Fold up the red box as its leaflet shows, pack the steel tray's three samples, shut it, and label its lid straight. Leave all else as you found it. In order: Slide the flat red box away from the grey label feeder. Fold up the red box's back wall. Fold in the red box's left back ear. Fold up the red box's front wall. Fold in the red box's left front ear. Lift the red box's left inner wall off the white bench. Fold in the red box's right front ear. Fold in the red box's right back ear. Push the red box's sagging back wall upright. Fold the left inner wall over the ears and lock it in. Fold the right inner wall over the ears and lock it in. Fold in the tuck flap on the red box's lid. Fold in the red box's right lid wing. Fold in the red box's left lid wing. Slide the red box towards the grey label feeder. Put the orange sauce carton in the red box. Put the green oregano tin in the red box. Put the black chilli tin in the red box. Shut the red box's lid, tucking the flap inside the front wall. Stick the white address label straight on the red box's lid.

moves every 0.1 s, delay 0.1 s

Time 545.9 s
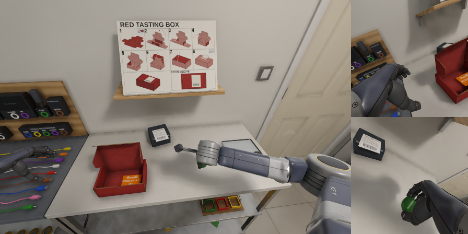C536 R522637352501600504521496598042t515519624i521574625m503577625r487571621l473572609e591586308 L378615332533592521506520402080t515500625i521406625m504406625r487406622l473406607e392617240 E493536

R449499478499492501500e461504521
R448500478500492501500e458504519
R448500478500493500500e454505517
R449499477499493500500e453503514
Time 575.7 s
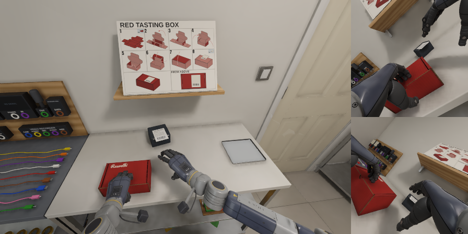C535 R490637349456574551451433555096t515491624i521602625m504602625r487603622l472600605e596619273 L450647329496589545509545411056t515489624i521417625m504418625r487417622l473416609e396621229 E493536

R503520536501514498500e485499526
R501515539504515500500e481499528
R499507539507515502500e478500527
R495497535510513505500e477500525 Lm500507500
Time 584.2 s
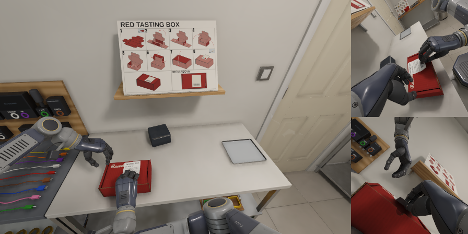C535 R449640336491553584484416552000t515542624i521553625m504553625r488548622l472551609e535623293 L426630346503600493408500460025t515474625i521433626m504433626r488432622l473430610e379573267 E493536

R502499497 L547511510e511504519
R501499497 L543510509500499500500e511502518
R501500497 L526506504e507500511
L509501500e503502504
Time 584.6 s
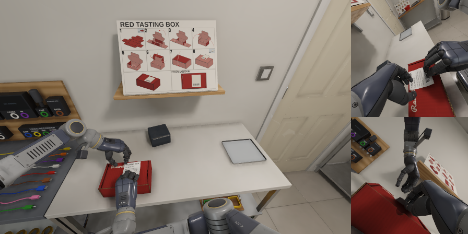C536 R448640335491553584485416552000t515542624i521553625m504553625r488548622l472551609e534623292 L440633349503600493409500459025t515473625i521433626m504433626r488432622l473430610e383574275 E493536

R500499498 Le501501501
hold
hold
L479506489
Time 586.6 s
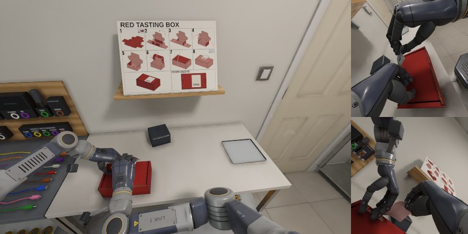C535 R448622342491553584485416552000t515542624i521553624m504553625r488548621l472551609e534618299 L429642345504600494408501460015t515466623i521436625m504436624r488433622l473430610e380580267 E493536

R500495502
R500490506 Lm499495503
R500487507t500510496m501496498r500499500 Lt500504501
R500488507 Lm499495503
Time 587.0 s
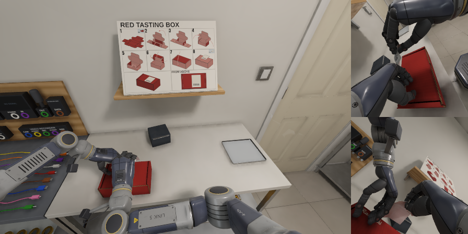C535 R447618345491553584485416552000t515542624i521553624m504553625r488548621l472551609e534617300 L429642345504600494408501460023t515472624i521433625m504435624r488433622l473430610e380580268 E493536

R501493505 Lm500494503
Lt500502500m500494503
hold
Lm500493503
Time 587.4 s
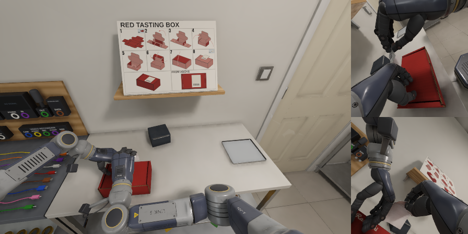C535 R447617346491553584485416552000t515542624i521553624m505553625r488547621l472551609e534616301 L429642345504600494408501460024t515474624i521433625m504435624r488433622l473430610e380580267 E493536

L500501499
L494490499t500499500m499492503
L487478499m499493503
L481470499m500501500
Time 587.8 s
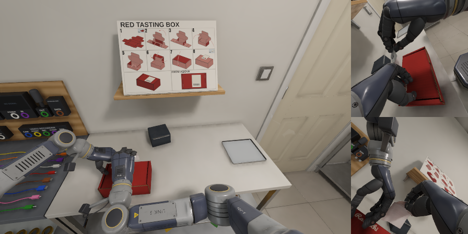C536 R447617345491553584485416552000t515542624i521553624m505553625r488547621l472551609e535616300 L425636344503600494408501460028t515474624i521433625m503428627r488433622l473430610e379578266 E493536

L480470498m500504498e496485497
L488481498m501505498e498488500
L496494499e500496502
L501499499
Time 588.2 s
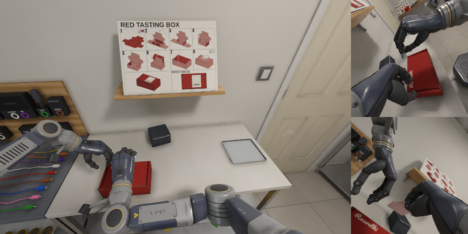C535 R447617345491553584485416552000t515542624i521553624m505553625r488547621l472551609e535616301 L420630344503600494408501460025t515473624i521433625m504433626r488433622l473430610e378573265 E493536

hold
R501500497
R501507488500504500500
R501514480500508500500
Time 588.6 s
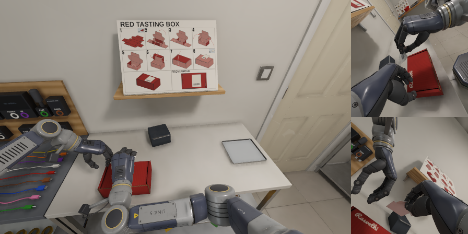C536 R448619342494553584487416552000t515542624i521553624m505553625r488547621l472551609e533617299 L420629344503600494408501460025t515473624i521433625m504433625r488433622l473430610e378573264 E493536

R501520483500507500500
R501522490501505500500
R502522492
R501521491t501510496i499494498m500495497e497503494
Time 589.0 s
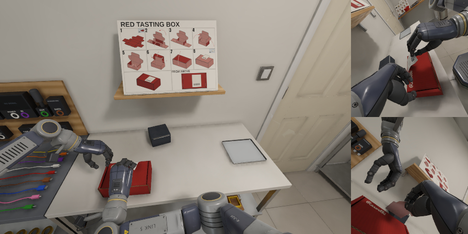C536 R448628338500553585490415552000t515542624i521553624m505553625r488547621l472551609e529620294 L420629344503600494408501460025t515473624i521433625m504433625r488433622l473430610e378573265 E493536

R501520488e497503494
R501520487e497504492
R501519488
R501517493
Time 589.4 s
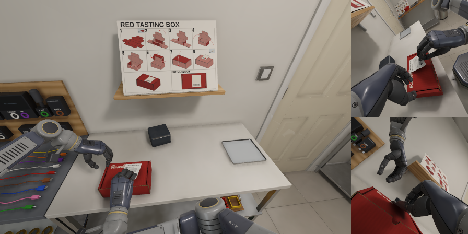C536 R448638333500553585490415552000t515541624i521553625m504552624r488547621l472551609e527622291 L420630344503600494408501460025t515473624i521433625m504433625r488433622l473430610e378573265 E493536

R501511496
hold
hold
hold
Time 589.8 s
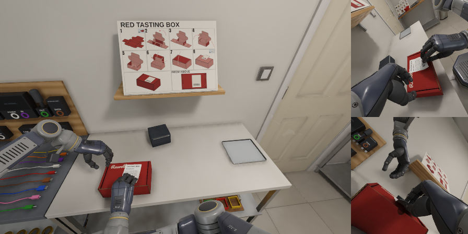C536 R448640332500553585490415552000t515541624i521553625m504552624r488548621l472551609e527622290 L420630344503600494408501460025t515473624i521433625m504433625r488433622l473430610e378573265 E493536

L511517498500501500500
R501498500t501510497m500497499r500499499 L520533498
R501491505 L515531498
R501483510 L505520499
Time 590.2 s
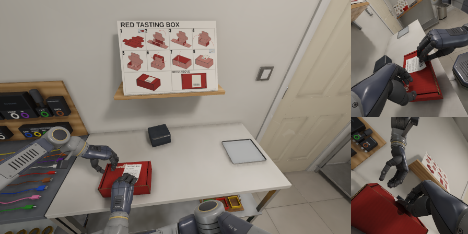C536 R448639333499553585490415553000t515541624i521553625m504552625r488547621l472551609e527622291 L425640344504600493408501461025t515473624i521433625m504433625r488433622l473430610e380580266 E493536

R501479512 L500510499e502504503
R501478512 Le500498501
R501478513 Lm499499501
R501478512
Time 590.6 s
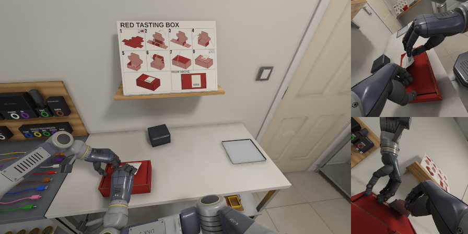C535 R448629339500553585490416553000t515541624i521553625m504552625r488547621l472551609e528619295 L425642344504600494408501461025t515473624i521433625m504434624r488433622l473430610e379580266 E493536

R501477511
R500476510 Lm500498502
R500477509e499490510
R501479508
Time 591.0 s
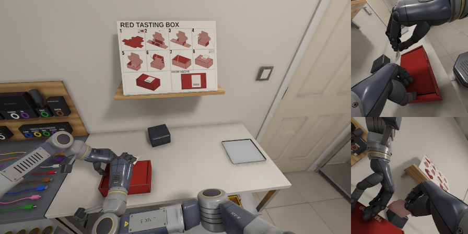C535 R447619344500553585490416553000t515541624i521553625m504552625r488547621l472551609e528616299 L425642344504600494408501461025t515473624i521433625m504434624r488433622l473430610e379580266 E493536

R501488504
R501496501 Lm499498502
hold
Lm499498503
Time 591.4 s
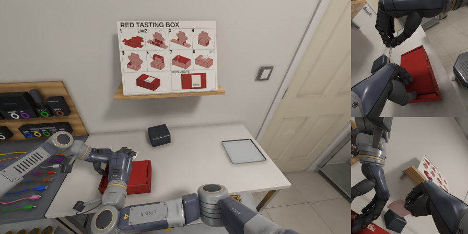C535 R448616345500553585490416553000t515541624i521553625m504552625r488547621l472551609e529615300 L425642344504600494408501461025t515473624i521433625m504434625r488433622l473430610e379580266 E493536

R501502498 L499501499
R501510494500498500500 L500493498m500497503
R501519490500497500500 L500484499
R502521488500497500500 L495478509m500500499
